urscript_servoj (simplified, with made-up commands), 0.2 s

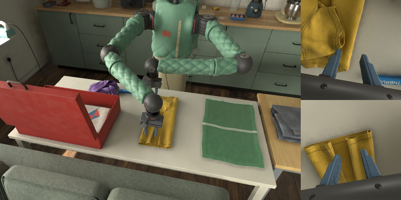R joints 87 12 -89 59 85 -90 46, 986 13 873, 0 -5 -100, 2 -100 5, 39. L joints 89 26 -92 109 88 -88 82, 682 -43 885, 0 0 -100, -2 -100 0, 38. Torso joints 582. Base. Camera 1752 170 1739, -76 -16 -64, -21 98 1
right: servoj([1.5217, 0.2058, -1.5577, 1.0286, 1.4836, -1.5792, 0.8014])
right: rq_move(164)
left: servoj([1.5492, 0.4545, -1.6042, 1.9021, 1.5290, -1.5390, 1.4287])
left: rq_move(166)
set_torso([0.582])
set_base([0.000, 0.000, 0.0000])

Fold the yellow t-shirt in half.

right: servoj([1.5231, 0.2233, -1.5500, 1.0430, 1.4868, -1.5786, 0.7225])
left: servoj([1.5559, 0.4992, -1.5970, 1.9168, 1.5326, -1.5455, 1.3225])
set_base([0.000, 0.000, -0.0001])
